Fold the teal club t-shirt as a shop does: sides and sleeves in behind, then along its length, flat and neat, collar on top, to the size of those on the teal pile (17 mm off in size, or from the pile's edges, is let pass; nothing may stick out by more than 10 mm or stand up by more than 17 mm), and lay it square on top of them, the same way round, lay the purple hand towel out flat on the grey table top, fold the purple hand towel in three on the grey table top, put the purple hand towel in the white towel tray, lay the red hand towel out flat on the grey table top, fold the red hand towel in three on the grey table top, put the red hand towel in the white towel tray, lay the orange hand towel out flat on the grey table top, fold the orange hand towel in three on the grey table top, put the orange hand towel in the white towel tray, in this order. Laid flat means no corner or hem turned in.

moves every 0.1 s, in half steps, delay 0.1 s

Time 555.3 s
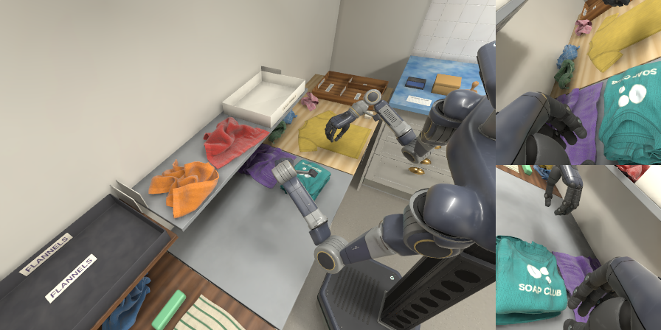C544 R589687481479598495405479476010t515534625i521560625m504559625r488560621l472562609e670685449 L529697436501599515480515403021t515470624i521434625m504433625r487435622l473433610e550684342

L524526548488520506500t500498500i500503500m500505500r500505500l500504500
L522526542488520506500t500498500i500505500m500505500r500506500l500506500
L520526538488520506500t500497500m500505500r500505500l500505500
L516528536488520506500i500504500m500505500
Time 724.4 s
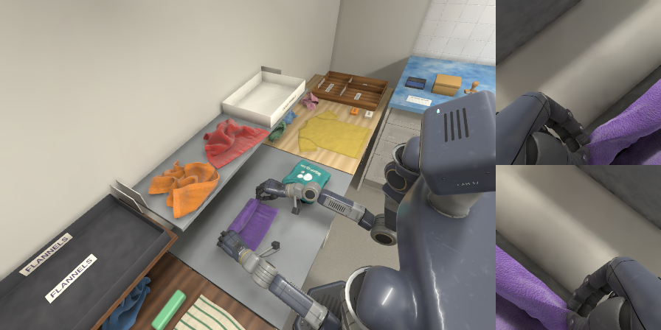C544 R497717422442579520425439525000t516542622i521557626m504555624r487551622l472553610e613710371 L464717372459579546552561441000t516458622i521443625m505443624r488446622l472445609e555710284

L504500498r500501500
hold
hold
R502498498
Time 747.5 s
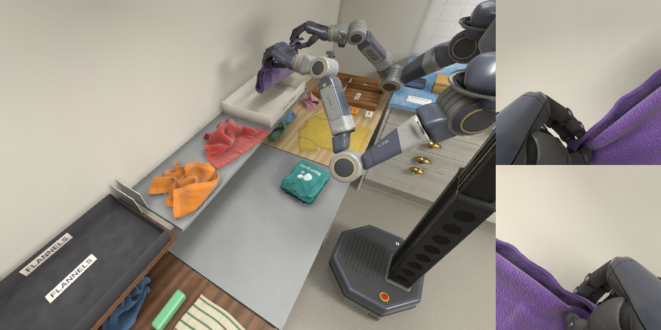C544 R539590523428565524439424520005t517540622i521560626m504560625r487555622l473557609e649629512 L513590483450565557543576452004t517459622i521440626m504440626r487446621l473444609e563628383

R440504542500502500500e466466512 L440504540
R440508542500502498500 L438510540498500500500
R440512542 L438514540
R442516538 L442516538498500500500
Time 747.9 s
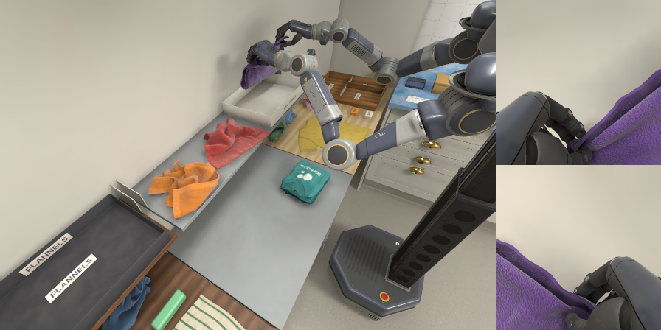C544 R525591532428566524438425521005t517540622i521560626m504560625r487555622l473557609e642621514 L499591492450566557544575451004t517459622i521440626m504440626r487446621l473444609e558620389

R448518534500500498500 L448518534
R460518528 L458520526498500500500
R470520522500500498500 L468524520
R478526516500500498500 L476526516498500498500
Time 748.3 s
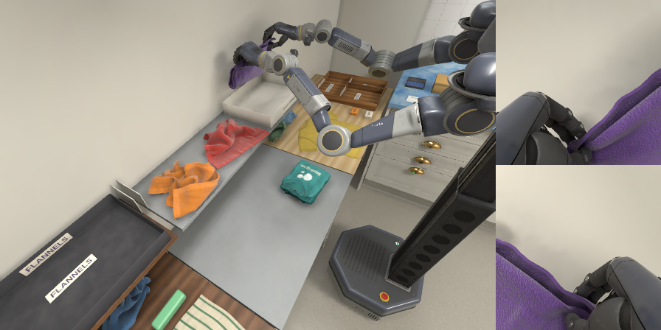C544 R514595540429567523437426522005t517540622i521560626m504560625r487555622l473557609e636615514 L487595500451567556544574450004t517459622i521440626m504440626r487446621l473444609e556614395

R482530512500500496500 L482530510496498496500
R486538510500500494500 L486534508496500498500
R490542508498500494500 L488542508496500498500t500487495
R492546504498500496500 L492548504496500496500
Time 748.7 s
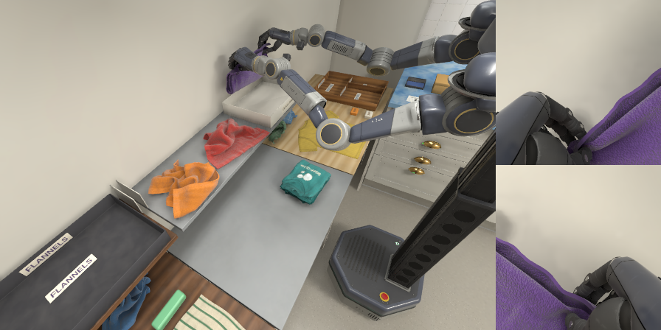C544 R509603543432570523434428522005t517540622i521560626m504560625r487555622l473557609e634613514 L483603503452569554546572448004t517459622i521440626m504440626r487446621l473444609e556612397

R496546502498500496500 L496548502496500496500
R500528500 L500528500
R504508498500500498500 L504508498498500500500
hold
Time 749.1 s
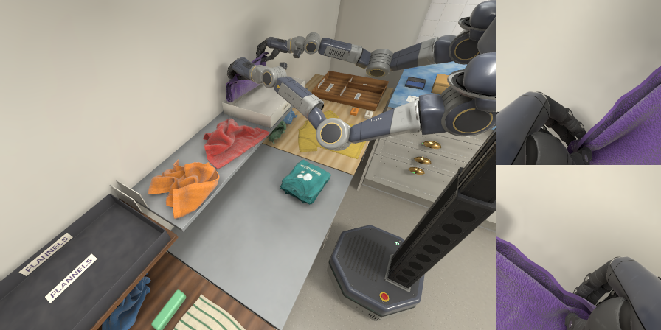C544 R508611544434572522432431523005t517540622i521560626m504559625r487555622l473557609e634614513 L481611504454572552548569446004t517459623i521440626m504440626r487446621l473444609e557613398

hold
hold
hold
hold
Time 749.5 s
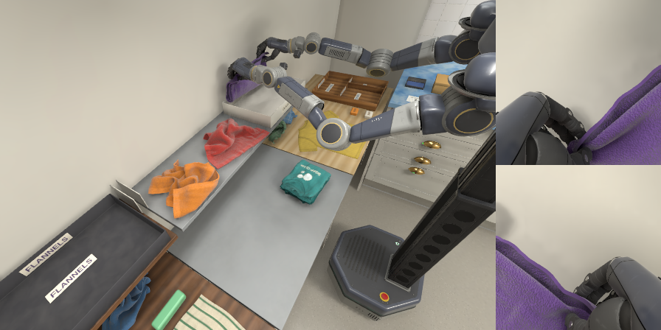C544 R508611544434572522432431523005t517540622i521560626m504559625r487555622l473557609e634614513 L481611503454572552548569446004t517459623i521440626m504440626r487446621l473444609e557613398

L504496496
hold
R506496496
hold
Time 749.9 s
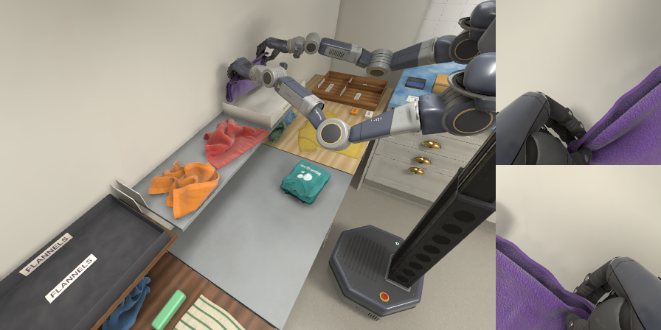C544 R508611543434572522432431523005t517540622i521560626m504559625r487555622l473557609e634614513 L481611503454572552548569446004t517459623i521440626m504440626r487446621l473444609e557613398

R504498498
hold
hold
R504500498 L504500498
R506510496498500496500 L506510496498500498500
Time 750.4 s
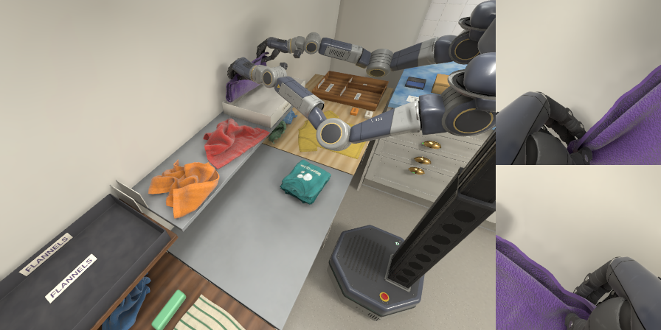C544 R508611543434572522432431523005t517540622i521560626m504559625r487555622l473557609e634614513 L482611503454572552548569446004t517459623i521440626m504440626r487446621l473444609e557613398

R510520494498500494500 L510520494496500494500
R512524492498500492500 L512526492494500494500e498498496
R514526490498500492500 L514526490492500494500
R518526488496500490500 L518526488490500494500
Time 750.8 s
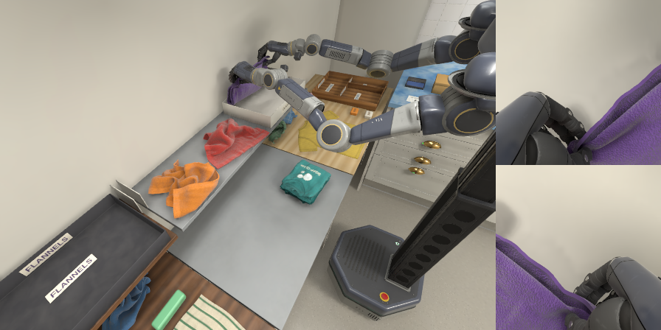C544 R510617542438576521428435524005t517540622i521560626m504559625r487555622l473557609e635616513 L483617502457576548551565443004t517459623i521440626m504440626r487446621l473444609e557614396

R522524484496500488500 L522526486490500492500
R524524482496500486500e508502506 L526524484490500490500
R526524482496500486500 L528524482490500490500
R526524482496500486500 L528526482490500492500
